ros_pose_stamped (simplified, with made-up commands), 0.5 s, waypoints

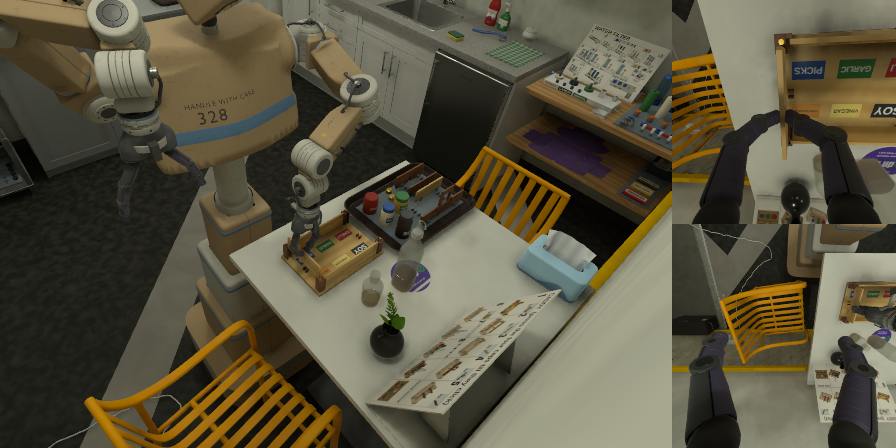R 337 -280 1406, 0 0 -100, 0 100 0, 126, tips 0 -74 146, 0 74 147. L 365 26 1058, 1 -7 -100, -5 100 -7, 0, tips 0 7 145, 0 -9 146. Base. Camera 971 -417 1947, -51 47 -72, 62 78 6
right_pose: {position: {x: 0.3368, y: -0.2803, z: 1.4056}, orientation: {x: 0.000, y: 1.000, z: 0.002, w: 0.002}}
right_gripper: {position: 0.1261}
right_thumb: {thumb_x: 0.0000, thumb_y: -0.0744, thumb_z: 0.1461}
right_index: {index_x: 0.0000, index_y: 0.0737, index_z: 0.1467}
left_pose: {position: {x: 0.3646, y: 0.0260, z: 1.0584}, orientation: {x: -0.025, y: 0.999, z: -0.034, w: 0.004}}
left_gripper: {position: 0.0000}
left_thumb: {thumb_x: 0.0000, thumb_y: 0.0067, thumb_z: 0.1452}
left_index: {index_x: 0.0000, index_y: -0.0090, index_z: 0.1459}
base: {forward: 0.0000, left: 0.0000, turn_left: 0.000}

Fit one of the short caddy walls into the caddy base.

right_pose: {position: {x: 0.3368, y: -0.2793, z: 1.4057}, orientation: {x: 0.000, y: 1.000, z: -0.001, w: 0.000}}
right_index: {index_x: 0.0000, index_y: 0.0736, index_z: 0.1468}
left_pose: {position: {x: 0.3647, y: 0.0251, z: 1.0514}, orientation: {x: -0.025, y: 0.999, z: -0.037, w: 0.001}}
left_thumb: {thumb_x: 0.0000, thumb_y: -0.0174, thumb_z: 0.1311}
left_index: {index_x: 0.0000, index_y: 0.0289, index_z: 0.1199}
base: {forward: 0.0002, left: -0.0005, turn_left: 0.001}
